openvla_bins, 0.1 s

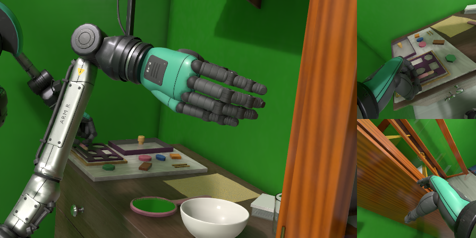R 87 -48 798, 94 22 26, 20 27 -94, 96, tips 15 -12 123, 21 106 124, 4 106 125, -13 107 122, -28 104 102. L -288 80 1731, 8 99 -8, -87 4 -49, 0, tips 18 -35 107, 19 -55 108, 6 -44 64, -10 -42 58, -22 -41 52. Base. Camera 1312, 10 -97 -22

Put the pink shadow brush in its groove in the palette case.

128 128 128 128 128 128 255 128 128 128 128 128 128 128 128 128 128 128 128 128 128 128 129 130 126 127 128 129 0 128 128 128 128 128 128 128 128 128 128 128 128 128 128 128 128 128 128
